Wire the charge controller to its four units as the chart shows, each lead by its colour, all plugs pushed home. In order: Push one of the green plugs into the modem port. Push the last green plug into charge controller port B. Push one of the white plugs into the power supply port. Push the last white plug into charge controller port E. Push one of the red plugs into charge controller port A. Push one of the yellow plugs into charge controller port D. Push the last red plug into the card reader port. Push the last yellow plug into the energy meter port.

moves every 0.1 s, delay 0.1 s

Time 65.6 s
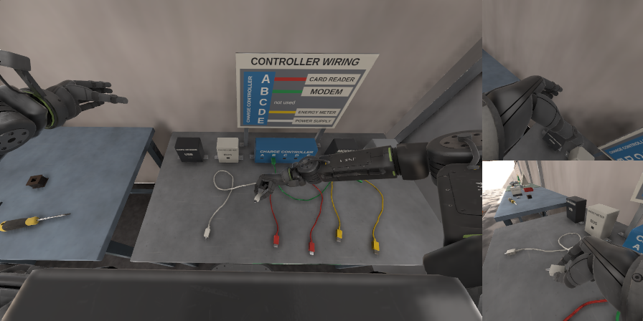C555 R519645313452574453436508576005t511527604i513550606m505538553r491536547l482535542e605563287 L427558336566545561572489431080t513510603i518411604m503411605r489410602l476412586e371569241

R549501507499525499500
R549501507500524500500t505525489
R549500507500524500500
R549500507500525499500
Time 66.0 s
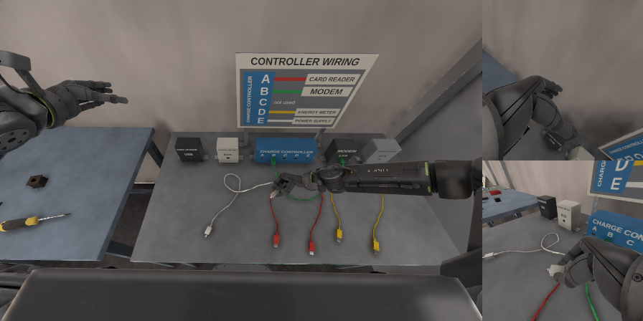C555 R534646316441574467459509591005t511527604i513550606m505538553r491536547l482535542e615563274 L427558336566545561572489431080t513510603i518411604m503411605r489410602l476412586e371569241

R549500507499525499500
R549501507499525499500
R549501507500525499500
R549501507500525499500
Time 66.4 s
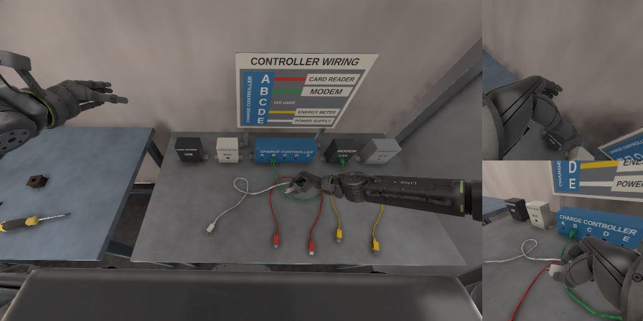C555 R550646319435574483486510599005t512527604i513550606m505538553r491536547l482535542e621563262 L427558336566545561572489431080t513510603i518411604m503411605r489410602l476412586e371569241

R548500506500525499500
R548500506500525500500
R548500506500525500500
R548500507500525500500
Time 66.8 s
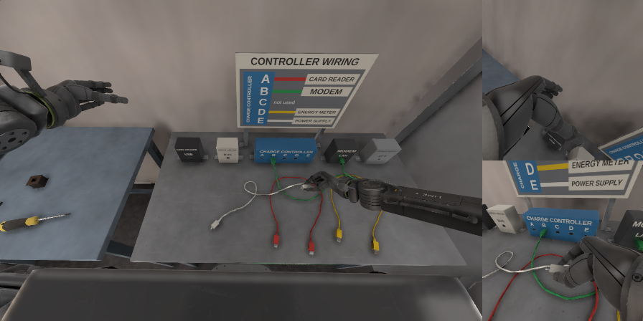C555 R565646322433574502514510598005t512527604i513550606m505538553r491536547l482535542e625564251 L427558336566545561572489431080t513510603i518411604m503411605r489410602l476412586e371569241

R547500507500525499500
R547500507500525500500
R547500507500526500500
R546500507500526500500
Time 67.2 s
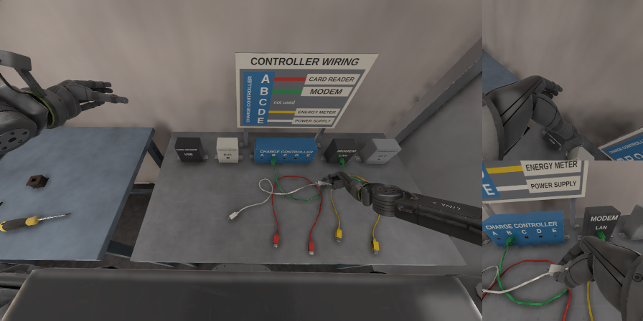C555 R581647325436574520541511591005t512527604i513550606m505538553r491536547l482535542e626563245 L427558336565545561572489431080t513510603i518411604m503411605r489410602l476412586e371569241

R546501507500525499500
R546501507501525499500
R546501507501525500500
R546500507501525500500
